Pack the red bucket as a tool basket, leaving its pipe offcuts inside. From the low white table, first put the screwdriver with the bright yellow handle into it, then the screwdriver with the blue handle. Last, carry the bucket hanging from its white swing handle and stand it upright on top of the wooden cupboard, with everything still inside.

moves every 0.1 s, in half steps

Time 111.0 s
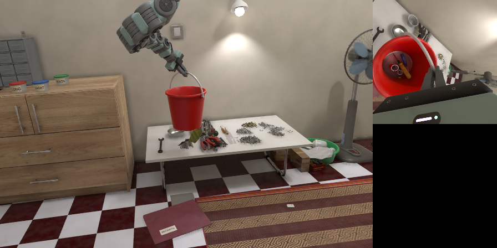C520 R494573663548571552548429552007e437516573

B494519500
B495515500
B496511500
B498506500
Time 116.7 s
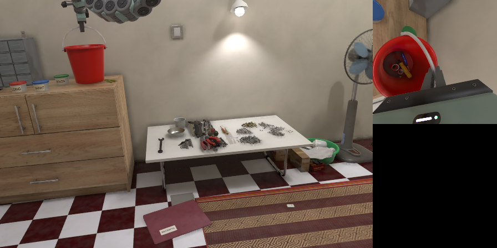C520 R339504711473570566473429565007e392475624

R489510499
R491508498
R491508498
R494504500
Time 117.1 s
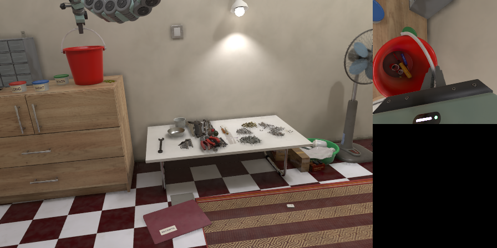C520 R337506711473570566473429565007e391476624

hold
hold
R500502500499500502521
hold
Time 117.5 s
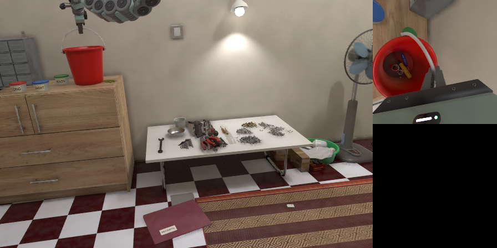C520 R337506711473571566473429565007e391476624

hold
hold
hold
R500500500
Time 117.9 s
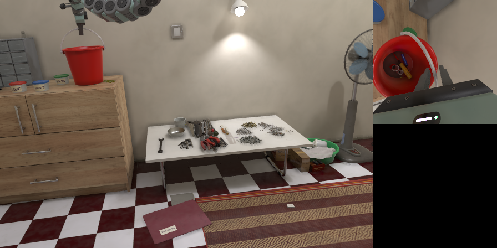C520 R337506711473571565473429565028e391476625

R501498498
R506484484
R514466467
R520454453499502498500
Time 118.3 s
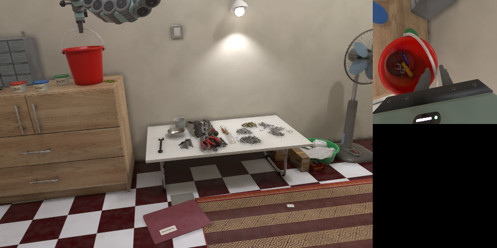C520 R339502706473571565473429566028e390475621

R528452451500508500508e486476442
R538474458501520502500
R549500466499532502514
R553516473497538503500
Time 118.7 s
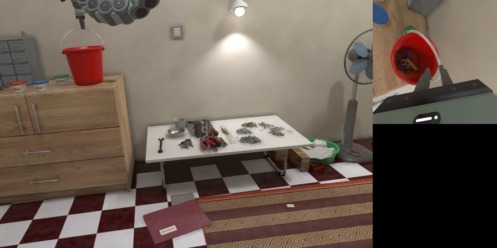C520 R348498698481571568486429569031e387474609

R552518477497540503520
R552518477499540502500
R551520476499540502510
R551520476497540505500
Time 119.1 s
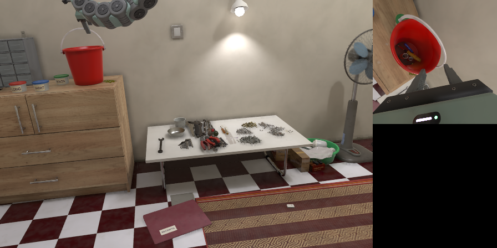C520 R358503693498572570508431572055e385478602

R552520477497540505506
R552524477497540505500
R554532479494538508507
R554546485492532515500
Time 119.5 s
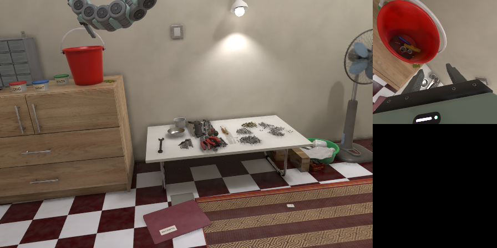C520 R369509688512574566531434569068e384482600

R554562493489526522500
R547576504485514529500
R537582513484502533500
R524578520486492533500
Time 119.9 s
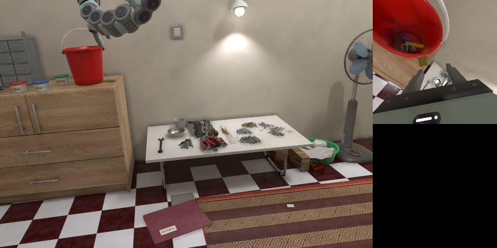C520 R378525690500582557549450571068e393488601

R519576524486488533500e558522515
R513574523487486535500
R513570525489484534500
R515570523489484534500e567542540
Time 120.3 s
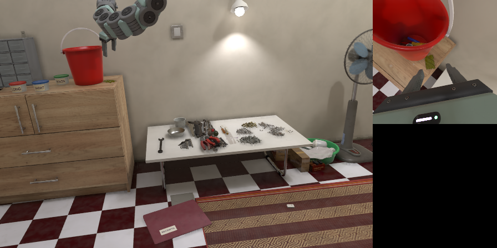C520 R381540695475584548551469580068e405493606

R515568525489484534500e573550546
R515568525489484534500
R515568523489484534500
R512564522489484534500
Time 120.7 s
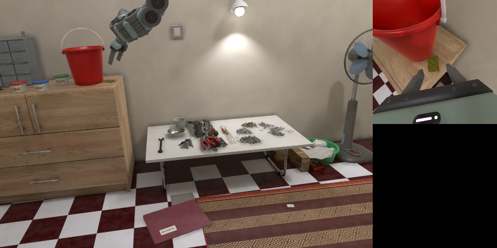C520 R384555700451578538547488587068e419503616

R511562518490484532500
R512546515493488527500
R509532512495492520500
R504518505
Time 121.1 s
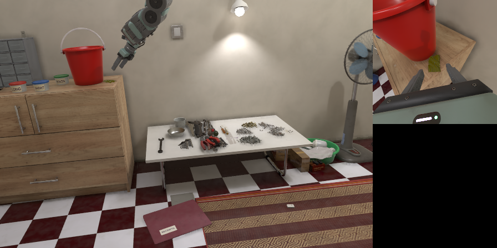C520 R386564703436570530542500591068e432510625

R502506501499498504500
hold
hold
hold
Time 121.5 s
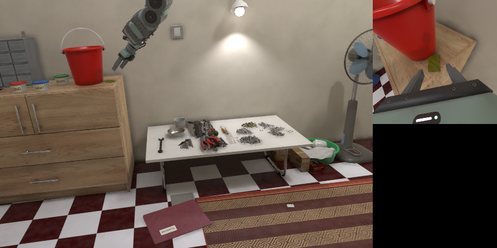C520 R387564703435570530542500591068e434511626

R483518505499500498500
R465536510
R449550512499498498500
R450554514
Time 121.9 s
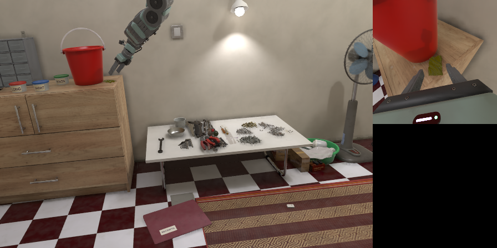C520 R379572705435571528541500591068e434513628

R458548514499500498500
R469536508
R478526510
R479524508
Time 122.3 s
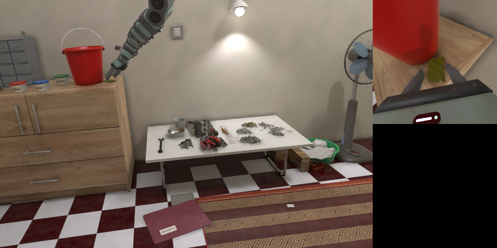C520 R372579707436571528541501591068e436514634

R481524507
R484522509
R491512506
R499504502
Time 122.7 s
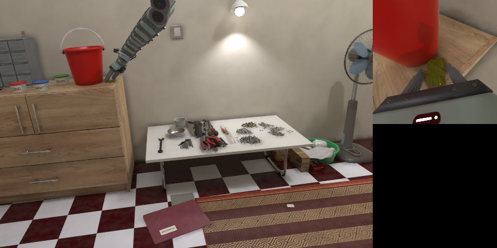C520 R370583708436571529541500591068e439514639

hold
R499502498500500500460
R500500500500500500460
R500500500500500500460
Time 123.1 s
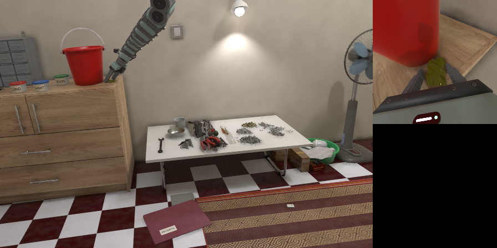C520 R369583708436571529541500591063e439514638

hold
R500500500500500500460
R500500500500500500490
R500500500500500500490
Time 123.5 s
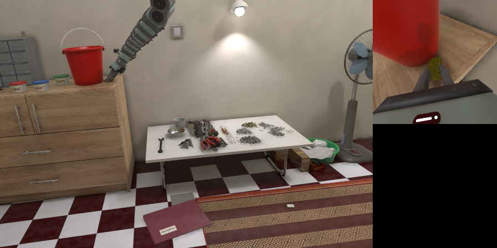C520 R369583708436571529541500591028e439514638

R500500500500500500490
R500500500500500500490
R500500500500500500466
hold
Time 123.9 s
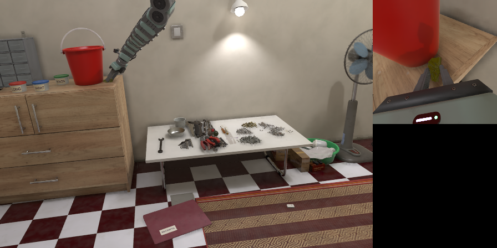C520 R369583708436571529541500591025e439514638

hold
hold
hold
hold
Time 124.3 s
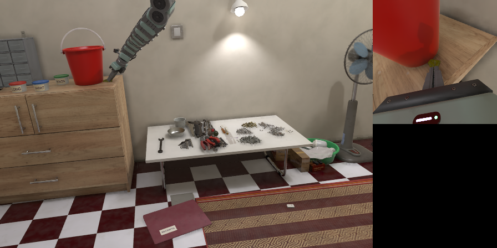C520 R369583708436571529541500591002e439514638

hold
hold
hold
R484494494
R469488492
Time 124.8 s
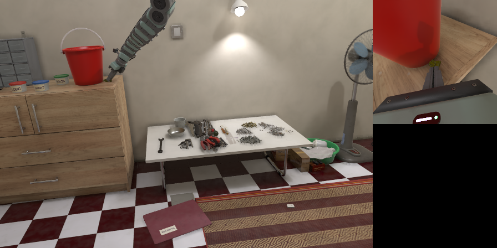C520 R367582708436571529541500591002e438514638

R473490493
R499496498
R554502506
R592502510
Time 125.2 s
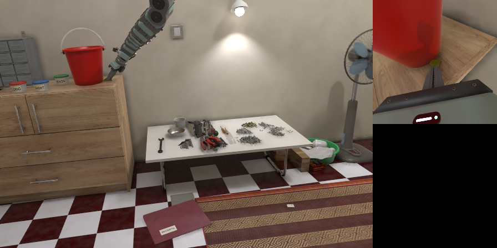C520 R371581708436571529541500591002e437514636

R575502510
R533500508
hold
hold
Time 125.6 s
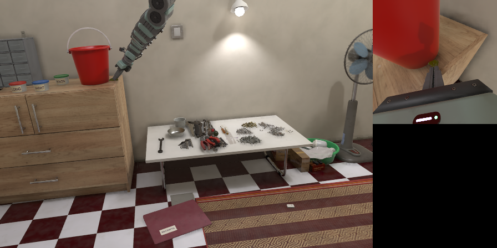C520 R378581708436571529541500591002e440516635

hold
hold
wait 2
R481498499
R466496499
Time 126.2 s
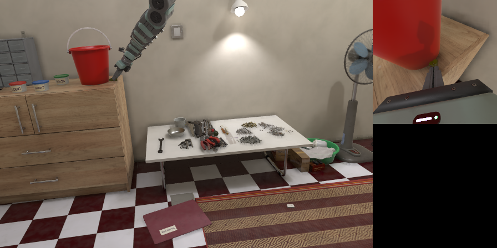C520 R376581708436571528541501591002e440516635

R471496500
R501498504
R563500503
R611500503
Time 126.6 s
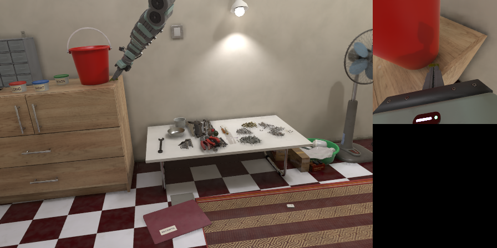C520 R381581708436571529541500591002e440516635

R588504497
R537502500
hold
hold
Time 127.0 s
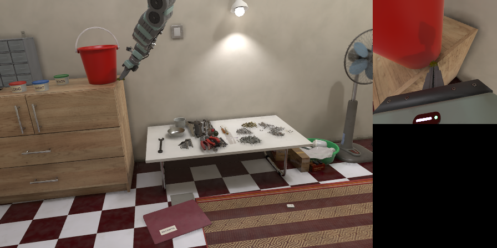C520 R389581708436571529541500591002e444518633

hold
hold
hold
R496512507499498498500
R493526512499494496500
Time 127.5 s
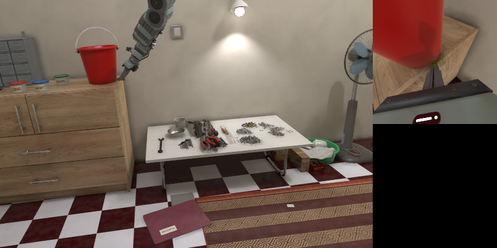C520 R389582708436571528540500591002e444518634

R495530518501494496500
R498532515
R497532511499498498500
R500528508
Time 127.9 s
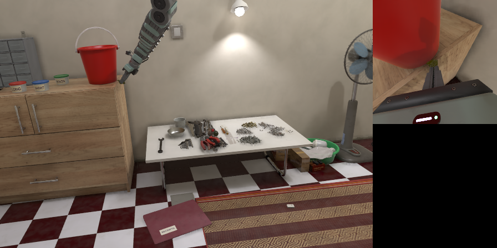C520 R388589712437573526538500593002e450517642

R499524504
R499524498
R501524498
R502520499
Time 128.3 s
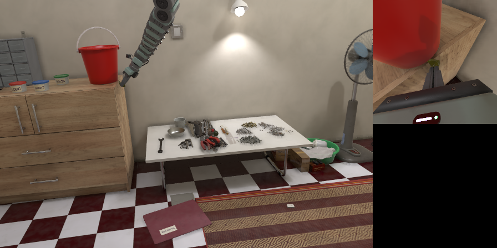C520 R388594712437573526537500593002e454517646

R502512501
hold
hold
hold
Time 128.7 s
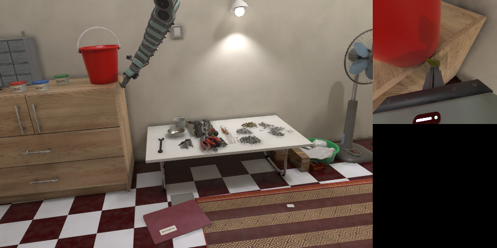C520 R388595712437573526538499593002e455516648

R500500500
R500504500
R500510500
R500514500500498500500
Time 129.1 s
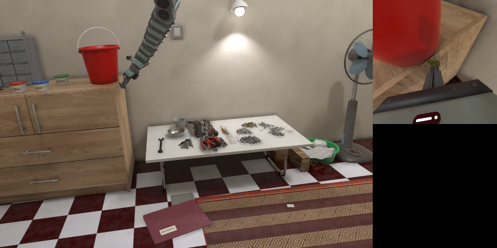C520 R388596712437573526537500593002e455516649

R500516500
R502512501
hold
hold
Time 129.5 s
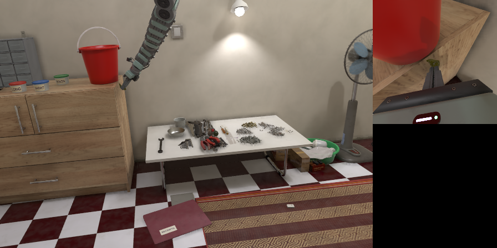C520 R388599712437573525537499593002e456517650

R500500500498500501500
hold
hold
R500502500
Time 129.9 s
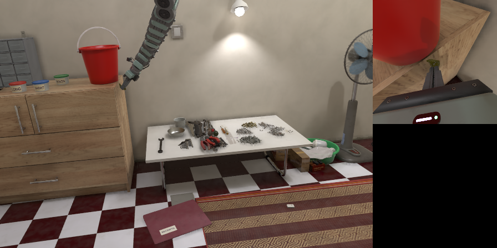C520 R388598712436573525537500593002e456516651

hold
Re496506493
Re490516486
hold
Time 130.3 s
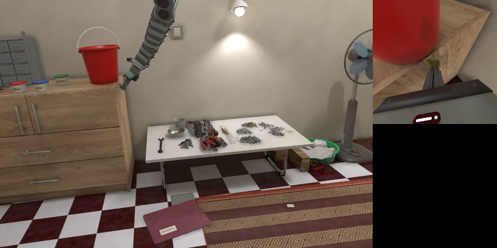C520 R388599712436573524537501593002e455518650

Re490514486
R501496502
R502490499500506500500
R511478501502516499500
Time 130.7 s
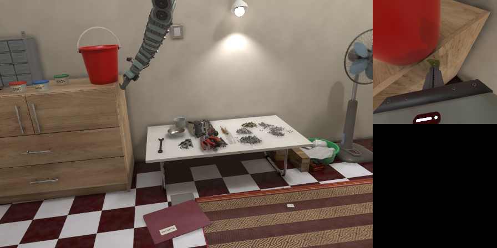C520 R388598713437573526538500593002e453520646

R512472499501520502500
R514470498502524501500
R513468503502524501500
R506470498501524502500
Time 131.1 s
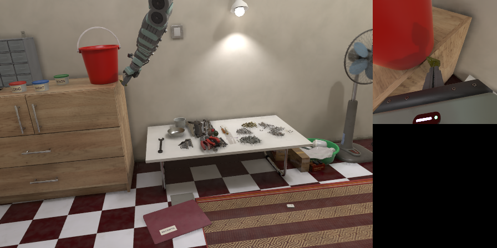C520 R391591712441572536552500585002e446525633

R502470501500524500500
R503472503502524499500
R501474502502524499500
R501474502502524501500
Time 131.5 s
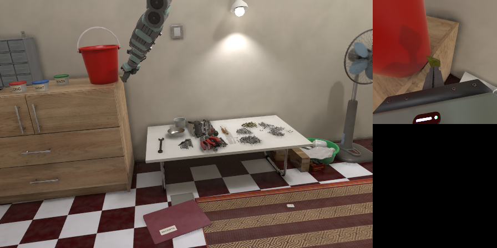C520 R392585713448572546566499575002e438524624

R500474500501524502500
R502474501501524502500
R501474502502522501500
R493480498502518499500
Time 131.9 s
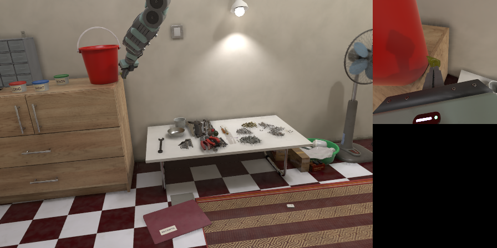C520 R392579713455571555577500563002e432522618

R488488495500512500500
R481492497500506500500
R479496499
R477500498
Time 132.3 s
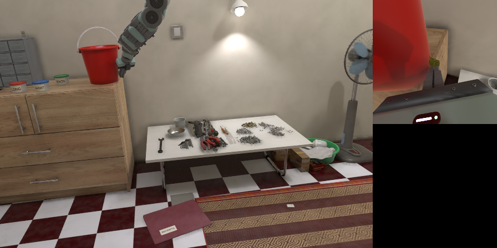C520 R389577712459571557581500559002e428520615

R474502497
R469502494
R465502493
R464500495
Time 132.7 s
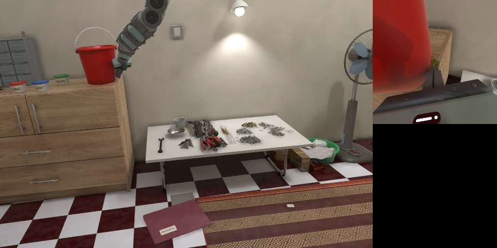C520 R383578711459571557581500559002e425519615

R464498497
R466498497
R464498495
R464498495
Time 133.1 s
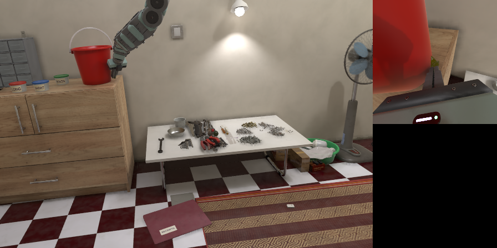C520 R376578711459571557581500559002e422518616

R466498497
R472498497
R493496496
R515494494
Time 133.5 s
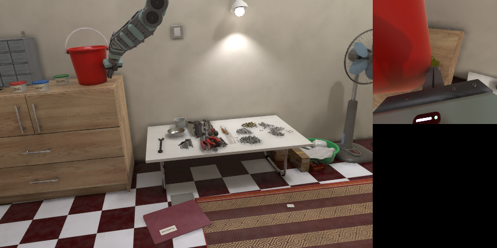C520 R370577710459571557581500559002e420517616

R536492494
R543488499
R537486500
R529490500e509506494
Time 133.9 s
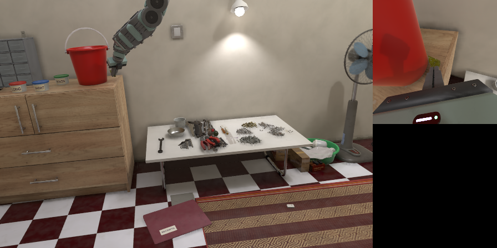C520 R378575709458571557581500559002e422517613

R516496500
hold
hold
hold
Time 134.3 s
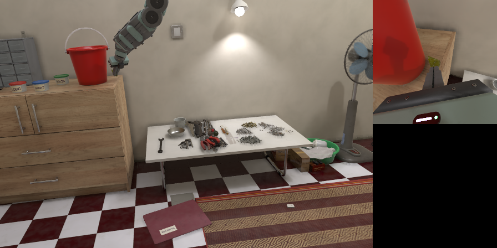C520 R380574709458571557581500559002e423518613

hold
R522490498
R546482496
R573488488498506501500
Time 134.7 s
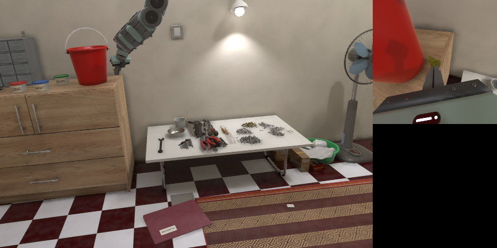C520 R385572709458571557581500559002e424518612

R583502479498510499500
R590524467498518499500
R589550455496522499500
R590560449493526498500
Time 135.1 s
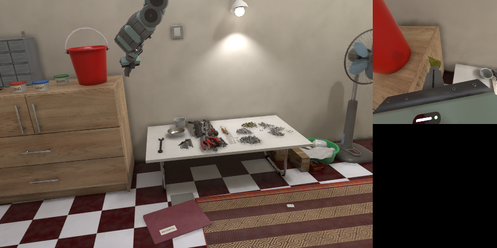C520 R402576702464572560587501550002e427521602

R588562451493526498500e516526444
R589560453493526498500e519526447
R592562450493526498500
R588562449494526500500
